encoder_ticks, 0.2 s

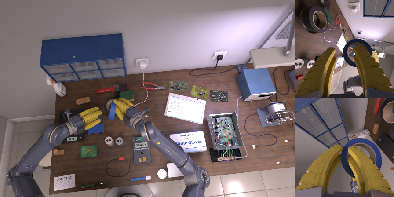R joints 57 7 -62 99 -148 43 124, 604 259 324, 36 91 -20, -55 4 -84, 13. L joints 1 49 10 136 -140 71 84, 518 332 272, 78 -45 -43, 45 -8 89, 47. Camera 322 -41 1312, 35 15 -93, 39 -92 0
2693,2125,1343,3179,369,2538,3453,13,2058,2609,2161,3594,457,2858,3002,47

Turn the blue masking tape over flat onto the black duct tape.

2693,2126,1343,3179,371,2537,3453,0,2082,2596,2127,3587,432,2861,3008,46
